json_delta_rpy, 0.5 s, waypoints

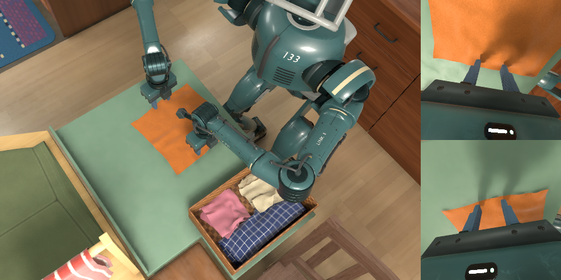R 409 -181 25, 0 0 -100, -100 -8 0, 44. L 393 37 25, -1 0 -100, -100 -9 1, 44. Base. Camera 734 437 1212, -28 -31 -91, -79 61 4

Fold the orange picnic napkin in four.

{"right": {"position": {"x": -0.5, "y": 0.2, "z": -10.8}}, "left": {"position": {"x": 0.0, "y": -0.1, "z": -10.6}, "rotation": {"roll": -0.1, "pitch": 0.0, "yaw": 0.4}}}
